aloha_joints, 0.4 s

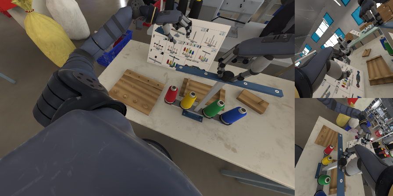R joints 95 29 -72 104 107 -72 -13, 438 19 306, 1 1 -100, 0 100 1, 22, tips 15 30 124, 25 67 125, 7 67 125, -10 43 56, -22 42 51. L joints 31 62 -11 103 114 -55 -41, 546 269 278, 36 -49 -79, -45 65 -61, 44, tips 15 -17 125, 24 -77 125, 6 -76 125, -10 -40 66, -22 -39 60. Torso joints 602. Base. Head 44 60. Camera 98 46 556, 36 35 -87, 70 -72 0
[0.549, 1.082, -0.195, 1.801, 1.982, -0.952, -0.712, 0.46, 0.015, -0.017, 0.125, 0.024, -0.077, 0.125, 0.006, -0.076, 0.125, -0.010, -0.040, 0.066, -0.022, -0.039, 0.060, 1.661, 0.505, -1.250, 1.810, 1.873, -1.257, -0.221, 0.23, 0.015, 0.030, 0.124, 0.025, 0.067, 0.125, 0.007, 0.067, 0.125, -0.010, 0.043, 0.056, -0.022, 0.042, 0.051, 0.602, 0.000, 0.000, 0.000, 0.769, 1.048]

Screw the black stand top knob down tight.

[0.540, 1.079, -0.194, 1.798, 1.982, -0.949, -0.721, 0.46, 0.015, -0.017, 0.125, 0.024, -0.077, 0.126, 0.006, -0.076, 0.125, -0.010, -0.040, 0.066, -0.021, -0.039, 0.060, 1.747, 0.551, -1.336, 1.954, 1.653, -1.171, 0.283, 0.07, 0.023, 0.067, 0.106, 0.020, 0.046, 0.117, 0.006, 0.047, 0.116, -0.010, 0.044, 0.056, -0.021, 0.041, 0.052, 0.605, 0.000, 0.000, 0.000, 0.767, 1.047]
